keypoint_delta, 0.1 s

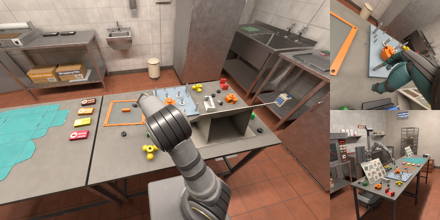R -60 584 528, 0 100 1, 39 -1 92, 53, tips 12 7 105, 17 72 105, 3 72 105. Base. Head -12 47. Camera 714, 0 73 68, 100 0 0

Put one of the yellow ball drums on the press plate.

R483514431499499504500500494t500499500i500500500m500500500 B500500500
